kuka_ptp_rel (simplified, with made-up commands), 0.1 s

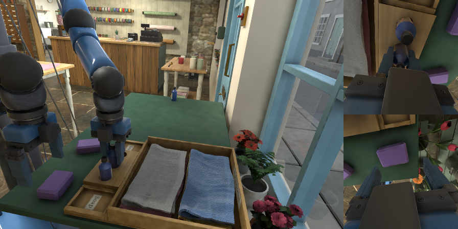R joints 25 -7 117 0 -110 -27, 357 -345 869, 0 0 -100, 3 -100 0, 94. L joints -48 50 24 0 -75 -43, 480 -229 834, 0 0 -100, -100 1 0, 32. Torso joints 717. Base. Camera 706 -673 1189, -13 91 -40, 98 17 6

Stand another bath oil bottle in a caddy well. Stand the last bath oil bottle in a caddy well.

L: PTP_REL {A1 0.00, A2 0.57, A3 -1.54, A4 0.00, A5 0.97, A6 0.00}
L: GRIP(27.7)
